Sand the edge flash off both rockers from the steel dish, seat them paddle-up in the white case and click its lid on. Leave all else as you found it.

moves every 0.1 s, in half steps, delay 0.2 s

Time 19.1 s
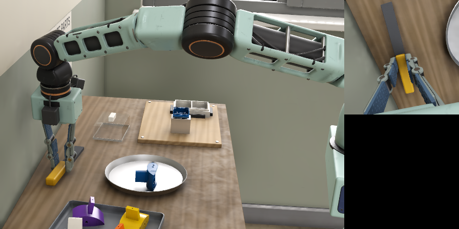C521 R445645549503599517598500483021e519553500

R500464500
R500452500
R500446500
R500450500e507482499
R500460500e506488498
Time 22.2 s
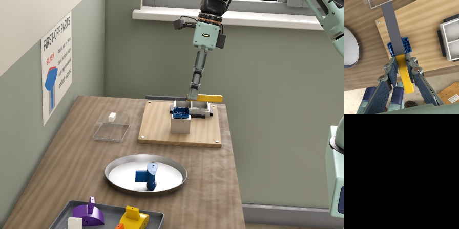C521 R522621614484596479507523597021e556512555

R501512502502498499500
R500506500
R499500498500500500500
hold
hold
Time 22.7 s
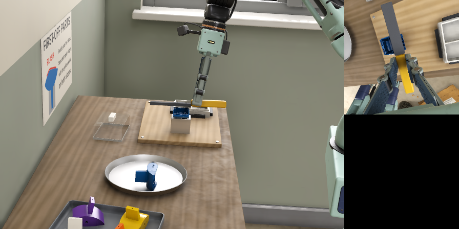C521 R524625616484596478503523597021e556514558

R503500500
R526502499
R547502496
R553502497
R541502499
R507504499
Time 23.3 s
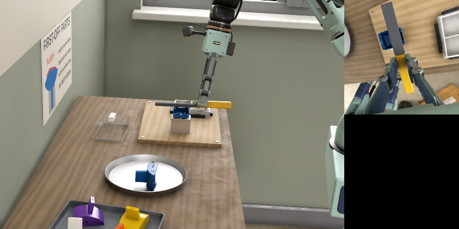C521 R529626615484596478503523597021e558512558

R472504501
R454504503
R459506501
R493504501500500500500
R528504499
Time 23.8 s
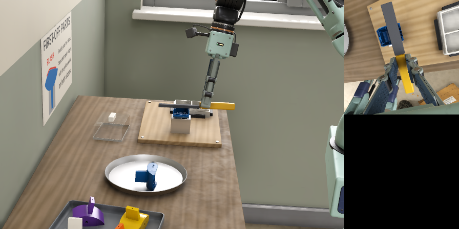C521 R529627615484596478503523597021e558513559

R547502499
R543502497
R509502498
R473504500
R453504501
